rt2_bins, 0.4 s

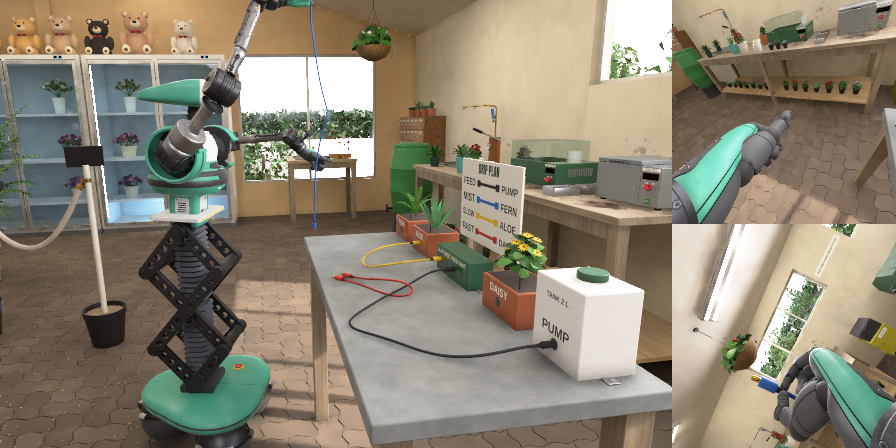R 482 6 1791, 29 92 27, 95 -30 1, 0, tips 17 36 108, 19 51 108, 7 45 62, -11 44 56, -22 42 50. L 438 454 1098, 31 -21 -93, -57 -82 0, 0, tips 65 -96 80, 22 -56 84, 5 -57 88, -12 -53 84, -29 -50 73. Base. Camera 705 -1750 1324, -9 97 -21, 100 9 -2

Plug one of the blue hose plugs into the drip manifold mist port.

0 128 128 128 128 128 128 254 128 128 128 128 128 128 128 128 128 128 128 128 128 128 128 128 128 128 128 128 128 255 128 128 128 128 128 128 128 128 128 128 128 128 128 128 128 169 72 156
